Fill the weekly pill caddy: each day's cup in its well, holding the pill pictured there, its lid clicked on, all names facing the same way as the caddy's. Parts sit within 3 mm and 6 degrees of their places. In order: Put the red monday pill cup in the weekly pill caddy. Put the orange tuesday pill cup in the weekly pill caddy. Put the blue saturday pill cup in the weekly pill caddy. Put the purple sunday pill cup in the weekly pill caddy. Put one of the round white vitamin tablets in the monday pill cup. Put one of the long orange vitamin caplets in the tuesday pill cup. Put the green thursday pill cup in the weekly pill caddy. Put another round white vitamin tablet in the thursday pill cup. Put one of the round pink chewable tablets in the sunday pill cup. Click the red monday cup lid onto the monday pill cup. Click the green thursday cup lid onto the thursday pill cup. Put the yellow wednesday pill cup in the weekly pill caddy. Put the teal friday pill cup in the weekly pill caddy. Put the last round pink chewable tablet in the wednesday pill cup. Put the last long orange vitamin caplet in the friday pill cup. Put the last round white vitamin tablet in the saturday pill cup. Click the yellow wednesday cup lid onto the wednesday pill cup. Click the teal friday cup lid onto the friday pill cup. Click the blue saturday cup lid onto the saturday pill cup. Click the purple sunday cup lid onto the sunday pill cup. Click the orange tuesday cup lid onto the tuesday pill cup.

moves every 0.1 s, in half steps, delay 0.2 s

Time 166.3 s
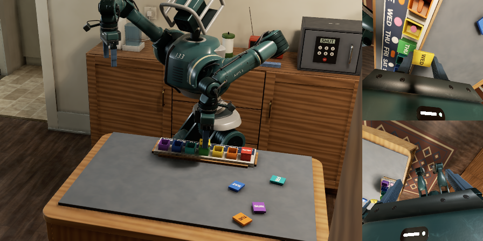C525 R434651717501600500461500592110e439609790 L534701638498600500490500401047e594619675

L534524525501512497500e536546528
L517514510e518522512
hold
hold
L500500500
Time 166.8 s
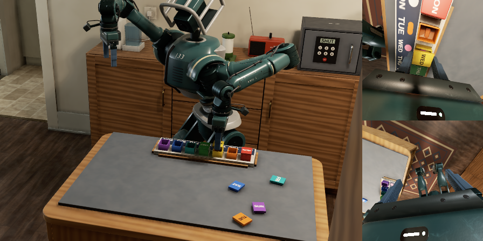C525 R434651716501600500461500592110e439609790 L542706644499600500479500402047e603629682

hold
L502502499
L502506499500502500500
L500510500
L500512500
L500514500
L500514500
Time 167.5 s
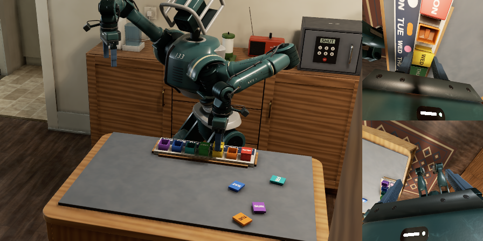C525 R434651716501600500461500592110e439609790 L542707643499600500478500402047e603629681

L500514500
L500514500
L500516500
L500518500
L500518500
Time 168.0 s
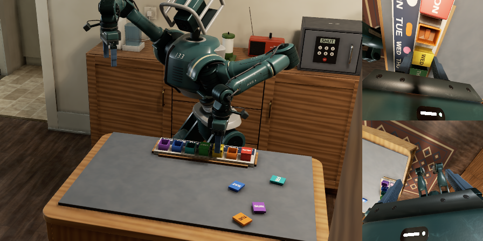C525 R434651717501600500461500592110e439609790 L542709643499600500478500402047e603629681

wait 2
L500512500
L500506500
L500504500
L500502500501500502510
L500500500500500500509
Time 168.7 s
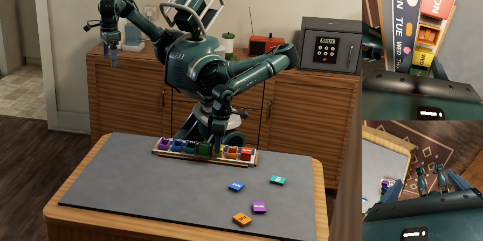C525 R434651717501600500461500592110e439610790 L542709644500600501478501402047e603629681

hold
hold
hold
hold
L500488500
L502478499501498502500e505504511
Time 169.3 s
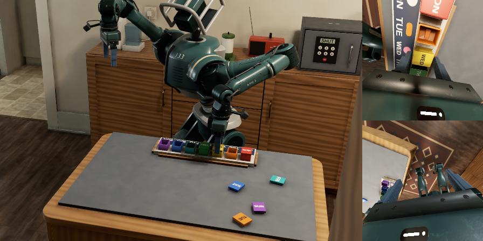C525 R434651716501600500461500592110e439609790 L542709644500600501478501402056e603629681

L511474491501492502500e512518514
L523474482500482500504e520530516
L543484467500466500500e519540514
L562496450500452500500e526558515
L577502440500440500500e524568510
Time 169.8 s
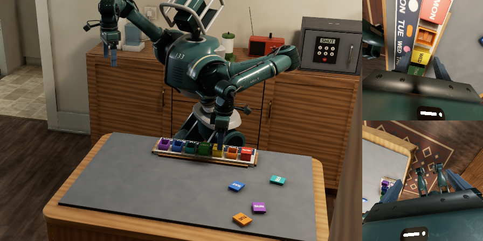C525 R434651716501600500461500592110e439609790 L546703641499600501488501401060e607635685

L585502434500432500500e516556506
L589500433501430497500e507528501
L589502433501430497500
L588508431499432498500
L587518429499432498500
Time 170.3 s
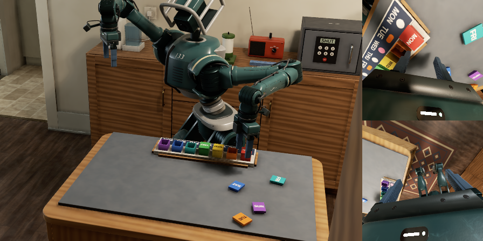C525 R434651716501600500461500592110e439610790 L568703624499600501547501411060e610646686

L579530435500436500500
L569540443499444498500e493518468
L550536460499460498500e496516480
L530526474497476499500e496508486
L514514488497488499500e498502494
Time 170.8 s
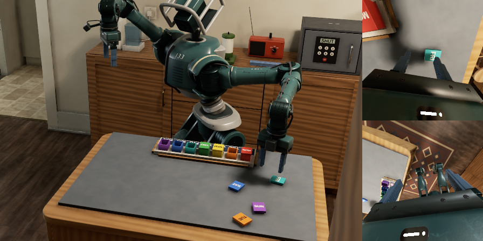C525 R434651716501600500461500592110e439609790 L589711607499600501587501451060e608648679

Le499500498
hold
hold
L501510497500502500500
L500520496500504500500
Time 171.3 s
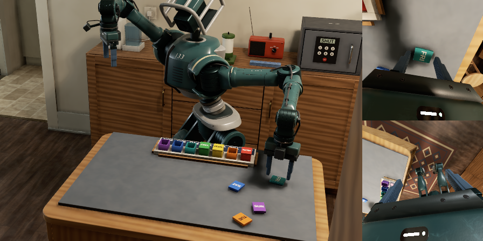C525 R434651716501600500461500592110e439610790 L591713605499600500591501459060e608649678

L498524496
L499518498
L500510500
hold
hold
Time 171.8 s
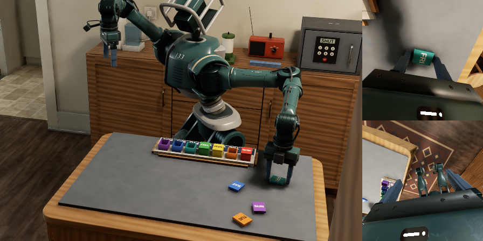C525 R434651716501600500461500592110e439610790 L591718604499600500590501457060e608650677

L500500500500500500479
hold
hold
hold
hold
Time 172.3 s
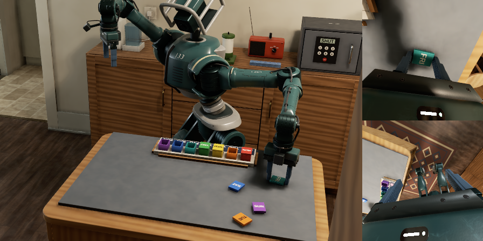C525 R434651716501600500461500592110e439610790 L591718604499600500590501457048e608650677

hold
L490486506499506498500
L474472515499514498500
L454454530500524500500
L433442541501534502500
L417438550500542500500e503484518
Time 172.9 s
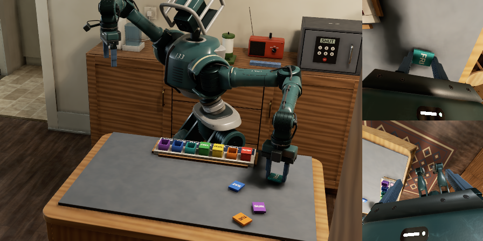C525 R434651716501600500461500592110e439610790 L588714606500600499587500451047e608648679

L406442556502548499500
L405460557502550499500
L403478558501550502500
L403492558501550502500e495506483
L403498558503550501500e492508471
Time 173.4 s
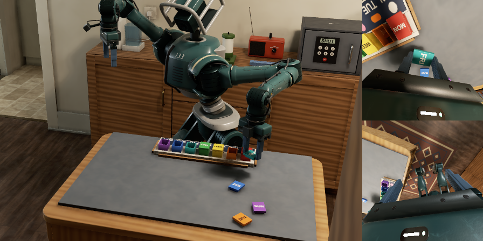C525 R434651717501600500461500592110e439609790 L564700621500600499559499419047e608643682

L402500556503550501500e485506459
L404502555500550500500e478506448
L403502558500550500500e472508438
L405504557501548502500e464510430
L411516552501544502500e457510427
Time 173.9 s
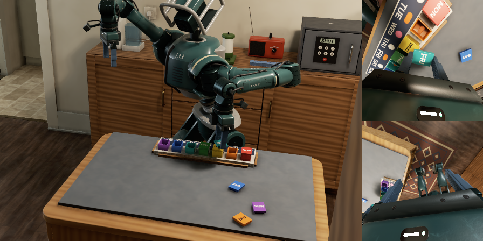C525 R434651716501600500461500592110e439610790 L538699636500600500515500401047e604645670

L425524544501538502500e452514431
L444526532503528501500
L466522518501518502500
L484514509
L495504504500502500500
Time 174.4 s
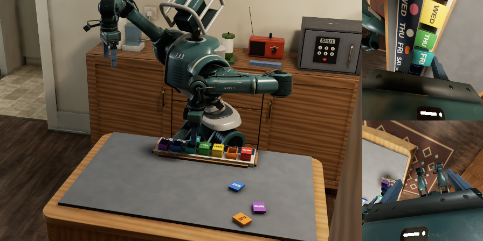C525 R434651716501600500461500592110e439609790 L518704648500600501481501402047e593648654

hold
hold
L501502497
L500506496498500501500
L499510498
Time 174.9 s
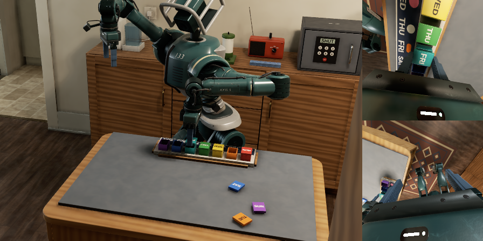C525 R434651716501600500461500592110e439609790 L517705649499600501478501402047e592648653

L498514501
L500516500
L500516500
L500512500
L500514500
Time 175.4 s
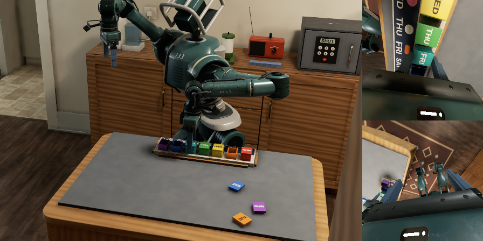C525 R434651717501600500461500592110e439609790 L517709649499600500478500402047e592648653

L500518500
L500518500
hold
hold
L500512500
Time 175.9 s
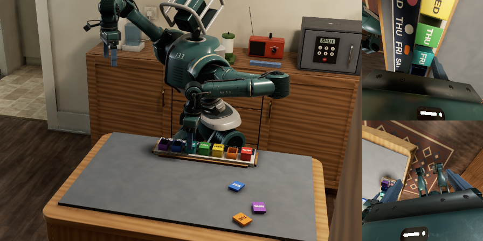C525 R434651717501600500461500592110e439609790 L517709649499600500478500402047e592648653

L500506500
L500504500
L500502500500500500510
L500500500500500500509
hold
L500500500
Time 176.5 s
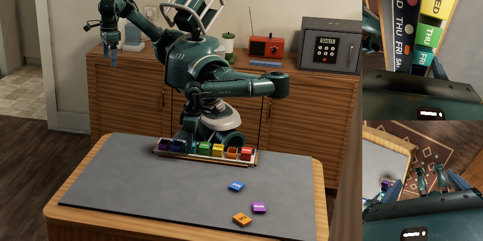C525 R434651716501600500461500592110e439610790 L517709649499600501478500402056e592648653

hold
hold
L500488500
L502476499
L508472488500502500500
L519476473500506500504
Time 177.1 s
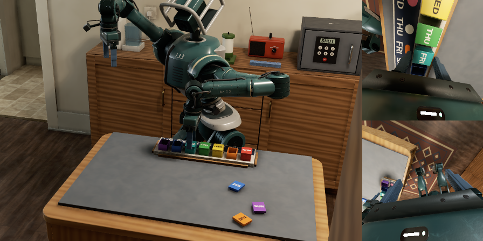C525 R434651716501600500461500592110e439609790 L517706649499600500478500402056e592648653

L534486451500510500500e522500526
L548494432500514500500e526504530
L558500415500518500500
L567500405500520500500
L569500402499522498500
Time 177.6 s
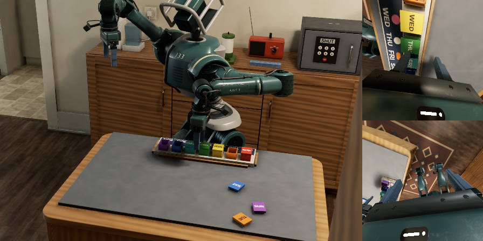C525 R434651717501600500461500592110e439609790 L527703634499600501468500405060e598647660

L569502402499522498500e503504503
L569508400497520499500e498510494
L566518403498520501500e492512486
L560530410500520500500
L553540419499518498500
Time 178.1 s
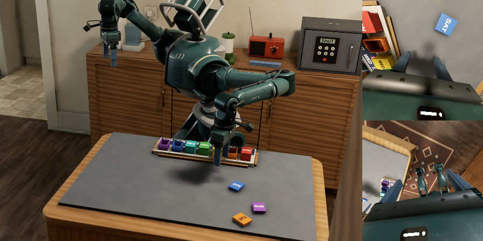C525 R434651717501600500461500592110e439610790 L546705607499600501450501413060e599649660

L539536443499512498500
L524528464497508499500
L508514484
L502504495
hold
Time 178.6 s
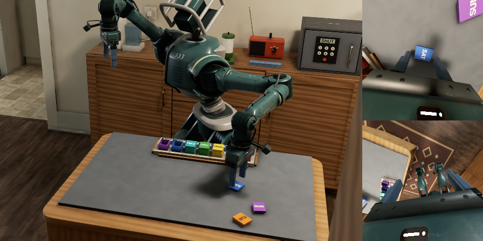C525 R434651716501600500461500592110e439609790 L555713593500600501441501419060e595650656

hold
L496512502500502500500
L492524501
L494526500502502499500
L498520501
L501512502
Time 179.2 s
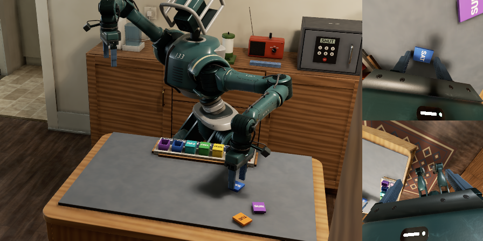C525 R434651716501600500461500592110e439609790 L554716593500600501440501420060e595651655

hold
hold
L499500498500500500479
hold
hold
hold
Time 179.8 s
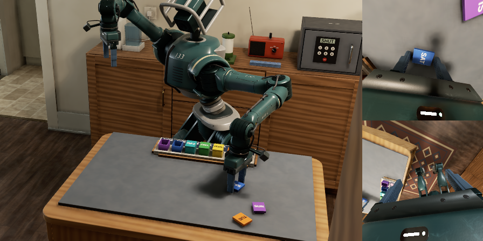C525 R434651716501600500461500592110e439609790 L554718593500600502440501420060e595651655

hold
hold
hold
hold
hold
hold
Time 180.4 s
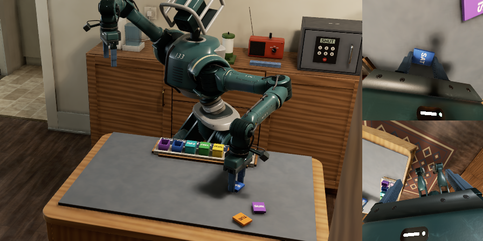C525 R434651716501600500461500592110e439609790 L554718593500600502440502420047e595651655

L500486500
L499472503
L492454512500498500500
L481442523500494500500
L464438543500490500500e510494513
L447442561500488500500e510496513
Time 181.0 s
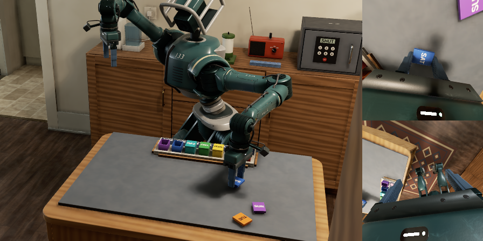C525 R434651716501600500461500592110e439609790 L553711595500600501441501419047e596649656

L434458575500484500500e506492510
L427478585500482500500e502494504
L422492589501482502500e496502495
L421498587501482502500
L423500586503482501500
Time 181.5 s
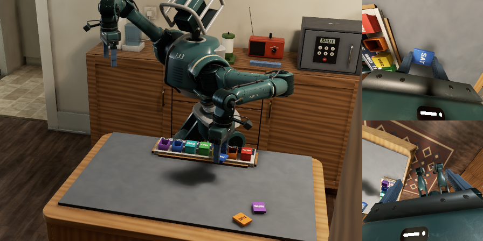C525 R434651717501600500461500592110e439609790 L537699614500600500453500412047e597648658

L422502589503482501500
L423504586501482502500
L428504582501482502500e457514455
L451504555501488502500e464514465
L478504524500494500500e482508482
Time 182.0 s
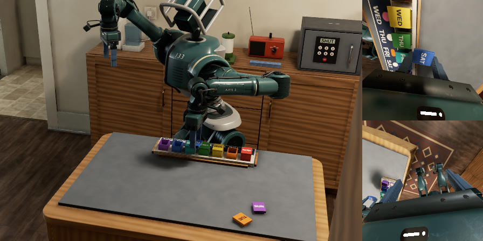C525 R434651717501600500461500592110e439609790 L516699638500600500468500405047e589649650

L491504510
L492504508503498501500
L492504508
L492506508500498500500
L491504510
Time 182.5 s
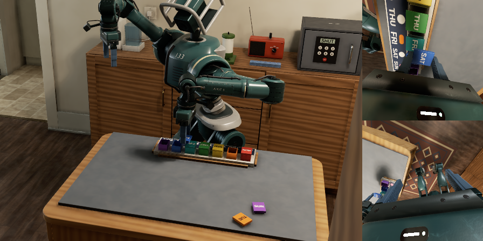C525 R434651716501600500461500592110e439609790 L510700644499600501473501404047e586650647

L491504510500498500500
L492504508
L492504508500498500500
L493504509500498500500
L498506510501496502500e501468508
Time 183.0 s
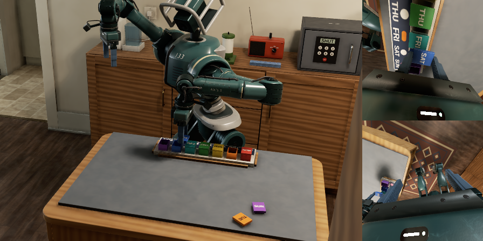C525 R434651716501600500461500592110e439609790 L508702647499600501475501403047e583651645

L499504507501494502500e501428519
L492502508e484406520
L483504511499500498500e468398516
L480512519499500498500e450390521
L481518521500498500500e442392526
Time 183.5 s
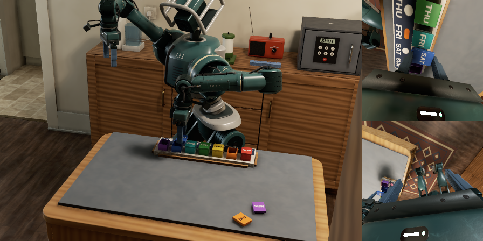C525 R434651716501600500461500592110e439610790 L506703649499600501478500402047e580633648

L488512514e460432519
hold
hold
hold
L502504499
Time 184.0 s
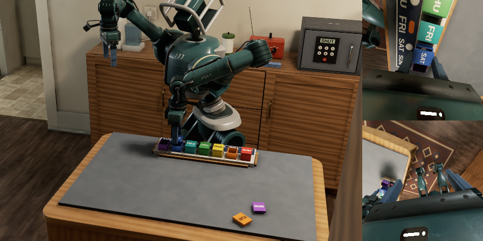C525 R434651716501600500461500592110e439609790 L503705652499600501479500402047e572618651

L503508497
L503512497e494494500
L502514499e487488501
L500516500e486486502
L500516500e484486502
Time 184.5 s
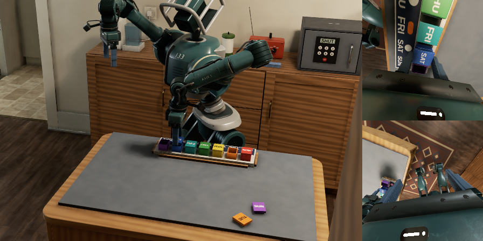C525 R434651716501600500461500592110e439609790 L504707652500600501479501402047e570617651

L500512500e486488502
L500516500e485490500
L500518500500500500500e486494497
L500520500e488498496
hold
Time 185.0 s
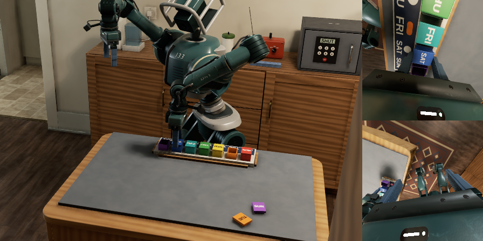C525 R434651717501600500461500592110e439609790 L504709652499600500479500402047e567613652

hold
hold
L502514499
L502508499
L502504499
L502502499500500500510
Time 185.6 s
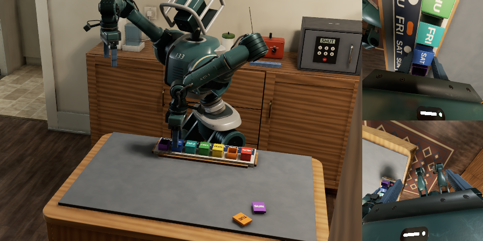C525 R434651717501600500461500592110e439610790 L504709652499600500479500402047e567613653

L500502500500500500509
hold
hold
hold
hold
L502488499
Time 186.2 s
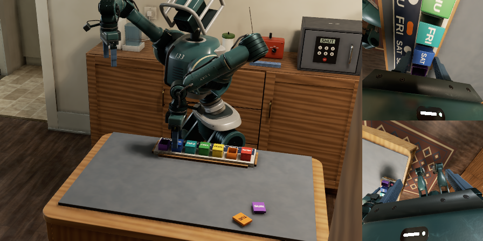C525 R434651716501600500461500592110e439610790 L504709652499600501479500402056e567613653

L503474497498502501500
L508466488498510501500
L518466475500524500504
L536478452500546500500
L551492431499566498500
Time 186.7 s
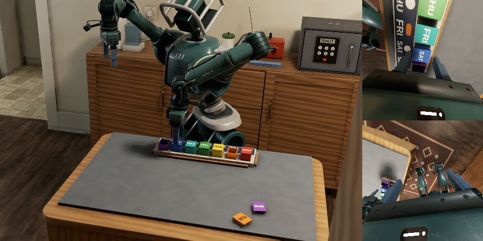C525 R434651717501600500461500592110e439610790 L506703649499600500471500404057e573613657

L561498418499578498500e561560501
L565500412499584498500e558564500
L567502407499588498500
L571500405499592498500
L571500405497592499500
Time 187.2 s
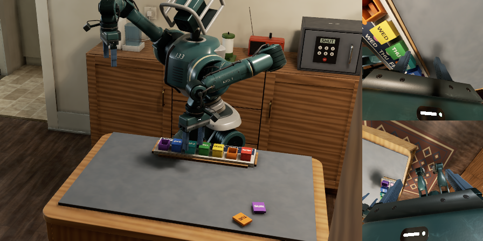C525 R434651716501600500461500592110e439609790 L522702627499600501415500448060e587625659

L572500403497592499500
L572500403499594498500
L571500401499596498500
L575500399497596499500
L572500403497592499500
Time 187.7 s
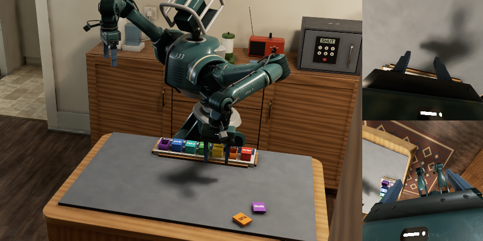C525 R434651717501600500461500592110e439609790 L541701601500600502405499533060e590634656

L570506404497590499500
L568516404497590497500
L566528410497586497500
L562538414498582496500
L554542426498570496500
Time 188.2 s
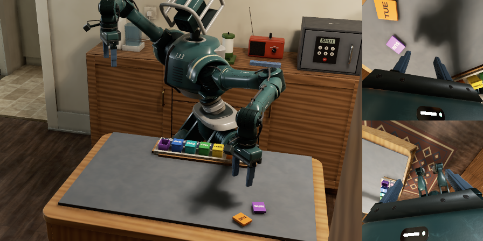C525 R434651716501600500461500592110e439609790 L560705575501600501461499592060e584645646

L537536448497548499500
L522524469497528499500
L509512485497514499500
hold
hold
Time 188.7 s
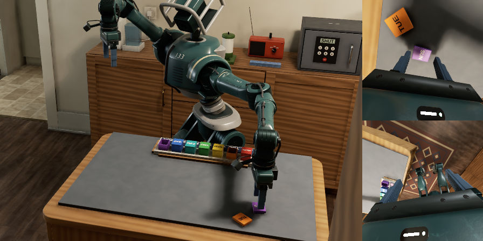C525 R434651716501600500461500592110e439609790 L569712563501600501501499600060e574653638

hold
L502512499
L502524499
L502526499
L502520499
L500512500
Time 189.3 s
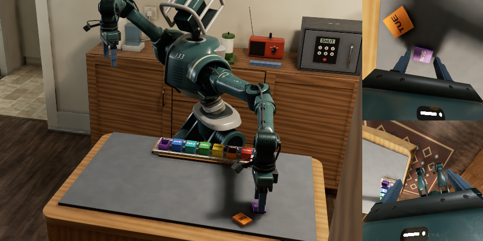C525 R434651716501600500461500592110e439609790 L569716563502600500501500600060e574654638

hold
hold
L500500500502500499479
hold
hold
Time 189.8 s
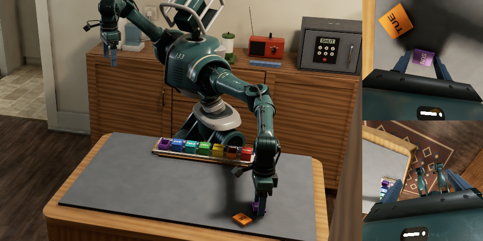C525 R434651716501600500461500592110e439609790 L570718563502600500501500600060e573654637

L500500500
hold
hold
L500488500
L498472501500498500490
L490454513500490500500
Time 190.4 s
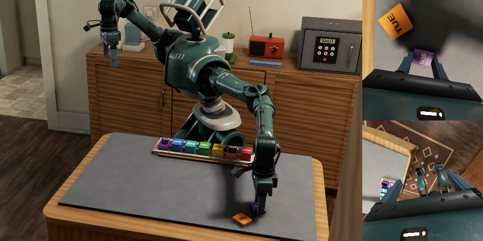C525 R434651716501600500461500592110e439609790 L569718563502600501501499600047e573654637

L480440524500478500500
L464434543500458500500
L444438564501442502500
L432454580501428502500
L425470590501418502500
